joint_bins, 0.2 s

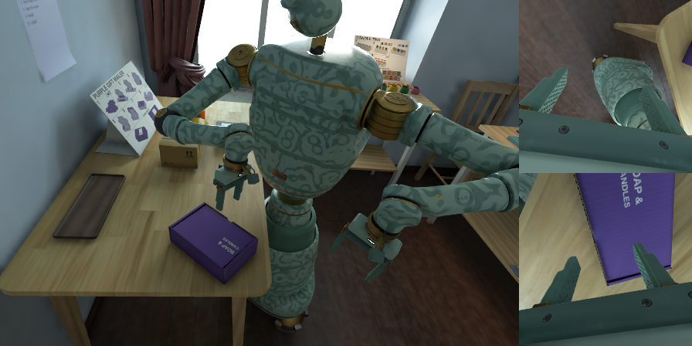R joints 63 23 -78 126 104 -134 54, 343 -55 899, 14 0 -99, 99 -1 14, 69. L joints 90 89 -99 136 105 -82 69, 323 329 930, 7 -16 -98, -4 -99 16, 93. Torso joints 325. Base. Camera 842 350 1516, -67 -42 -61, -59 80 11

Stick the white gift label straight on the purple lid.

129 127 127 128 128 128 130 159 128 129 128 128 128 128 127 216 128 126 132 126
